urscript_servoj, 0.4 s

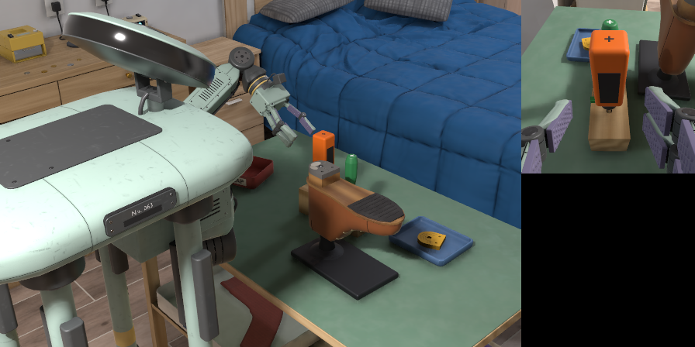R joints -72 89 65 68 41 105 72, 707 195 206, 3 -83 -56, -100 -4 0, 66. Torso joints 581. Base. Camera -456 -922 951, 60 65 -47, 72 -69 -4
servoj([-1.2532, 1.5616, 1.1403, 1.1954, 0.7195, 1.8326, 1.2648])
rq_move(114)
set_torso([0.581])
set_base([0.000, 0.000, 0.0000])

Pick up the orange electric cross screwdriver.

servoj([-1.2748, 1.5030, 1.1598, 1.3493, 0.7458, 1.7300, 1.2130])
rq_move(136)
set_base([0.000, 0.000, 0.0001])
